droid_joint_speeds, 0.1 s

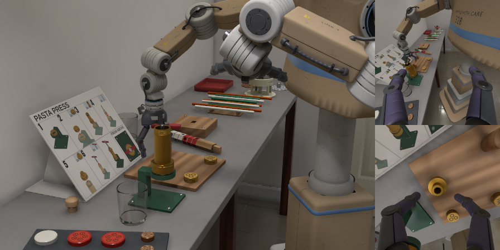R joints 80 29 -123 57 -52 11 -80, 451 -367 991, 0 0 -100, -91 -42 0, 70, tips 0 -44 146, 0 43 146. L joints 71 52 -49 97 -82 52 123, 321 172 1359, -33 -87 -38, -93 37 -6, 126, tips 0 75 146, 0 -74 147. Torso joints 759. Base. Camera 662 1151 1583, -20 -93 -31, -98 21 0

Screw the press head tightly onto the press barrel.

[-0.17, -0.10, -0.04, -0.26, 0.12, 0.07, -0.07, 0.54, 0.000, 0.040, 0.000, 0.000, -0.050, 0.000, 0.00, 0.00, 0.00, 0.00, 0.00, 0.00, 0.00, 0.00, 0.000, 0.000, 0.000, 0.000, 0.000, 0.000, 0.000, 0.000, 0.000, 0.00]
